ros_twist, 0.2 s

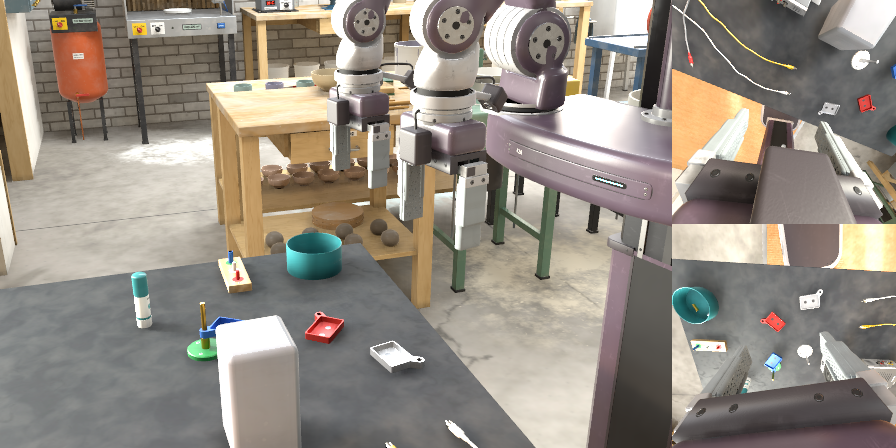R 334 -246 290, 0 0 -100, 0 100 0, 94. L 412 51 319, 0 0 -100, 0 -100 0, 94. Base. Camera 911 681 633, -47 -81 -37, -86 50 -1

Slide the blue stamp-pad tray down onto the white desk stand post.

right_twist: {linear: {x: 0.024, y: -0.008, z: -0.032}, angular: {x: 0.00, y: 0.01, z: 0.31}}
right_gripper: {position: 0.074}
left_twist: {linear: {x: -0.006, y: 0.001, z: 0.002}, angular: {x: 0.00, y: 0.00, z: 0.00}}
left_gripper: {position: 0.094}
cmd_vel: {linear: {x: 0.000, y: 0.000}, angular: {z: 0.00}}
